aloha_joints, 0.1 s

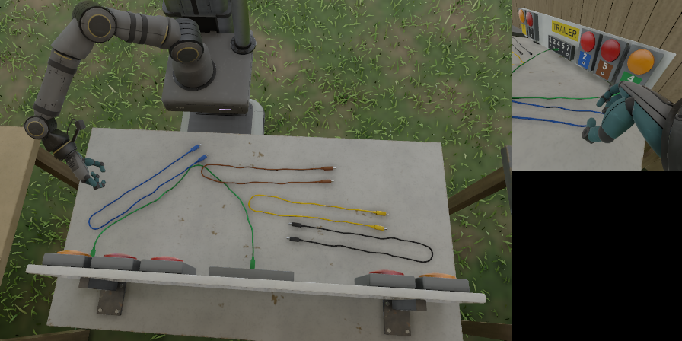R joints 72 45 36 85 34 63 -71, 469 -204 93, -2 53 -85, 95 28 15, 16, tips 14 20 90, 14 59 92, 5 37 63. Torso joints 494. Base. Camera 788 295 1120, -33 -5 -94, -7 100 -4
[1.263, 0.777, 0.621, 1.486, 0.594, 1.095, -1.238, 0.20, 0.014, 0.020, 0.090, 0.014, 0.059, 0.092, 0.005, 0.037, 0.063, 0.494, 0.000, 0.000, 0.000]

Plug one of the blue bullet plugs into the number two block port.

[1.275, 0.761, 0.589, 1.466, 0.440, 1.343, -1.315, 0.20, 0.014, 0.019, 0.091, 0.015, 0.059, 0.092, 0.005, 0.037, 0.062, 0.494, 0.000, 0.000, 0.000]
